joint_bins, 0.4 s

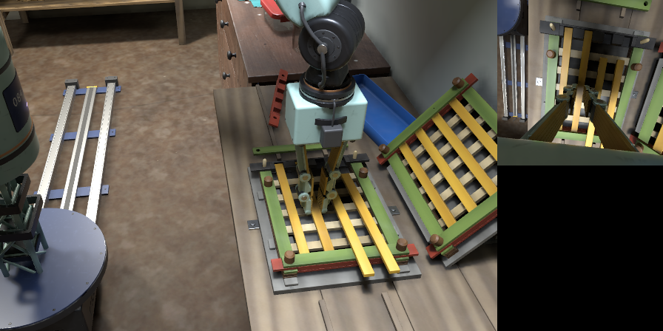R joints 31 55 88 0 36 -121, 783 -447 42, 0 0 -100, 100 0 0, 17. Torso joints 165. Camera 563 -1142 706, 10 77 -63, 99 -13 -1

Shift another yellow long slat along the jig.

130 128 126 136 133 119 0 128
